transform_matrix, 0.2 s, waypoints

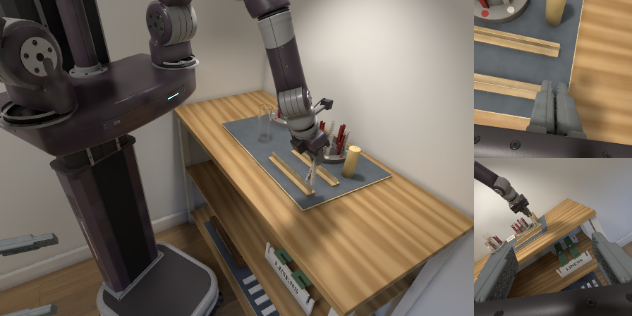R 259 -346 1019, 60 79 -7, 72 -58 -38, 94. L 490 259 963, 26 43 -86, 86 -51 0, 7. Base. Camera 625 -408 1408, -42 70 -57, 85 52 2
right matrix: 0.341 0.720 0.605 0.259 -0.180 -0.581 0.793 -0.346 0.923 -0.379 -0.069 1.019; gripper: 0.094
left matrix: 0.438 0.860 0.261 0.490 0.742 -0.510 0.435 0.259 0.507 0.003 -0.862 0.963; gripper: 0.007
base: 0.000 0.000 0.000

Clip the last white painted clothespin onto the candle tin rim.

right matrix: 0.340 0.720 0.605 0.259 -0.179 -0.582 0.793 -0.346 0.923 -0.378 -0.069 1.019
left matrix: 0.399 0.886 0.237 0.485 0.764 -0.464 0.449 0.275 0.507 0.002 -0.862 1.013; gripper: 0.000
